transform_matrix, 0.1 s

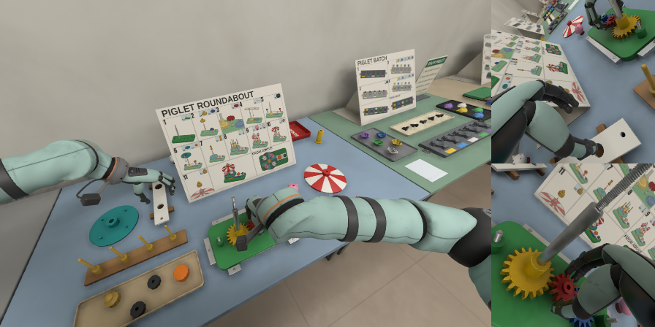R 467 59 42, -1 4 -100, 88 47 1, 37, tips 12 12 104, 21 61 105, 6 61 105. L 484 336 83, 0 0 -100, -67 74 0, 52, tips 12 -7 104, 20 -72 106, 6 -72 105. Base. Head 11 26. Camera 227 19 470, 73 17 -67, 18 -98 -5
right matrix: -0.469 0.883 -0.012 0.467 0.882 0.469 0.040 0.059 0.042 0.008 -0.999 0.042; gripper: 0.037; thumb: 0.012 0.012 0.104; index: 0.021 0.061 0.105; middle: 0.006 0.061 0.105
left matrix: -0.741 -0.672 -0.002 0.484 -0.672 0.741 -0.003 0.336 0.003 -0.001 -1.000 0.083; gripper: 0.052; thumb: 0.012 -0.007 0.104; index: 0.020 -0.072 0.106; middle: 0.006 -0.072 0.105
base: 0.000 0.000 0.000
head: 0.189 0.457

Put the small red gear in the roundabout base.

right matrix: -0.454 0.891 -0.013 0.470 0.890 0.454 0.039 0.040 0.041 0.007 -0.999 0.067; gripper: 0.047; thumb: 0.012 0.006 0.104; index: 0.021 0.070 0.105; middle: 0.006 0.070 0.105
left matrix: -0.791 -0.612 -0.004 0.507 -0.612 0.791 0.005 0.370 0.001 0.006 -1.000 0.074; gripper: 0.053; thumb: 0.012 -0.006 0.104; index: 0.020 -0.072 0.105
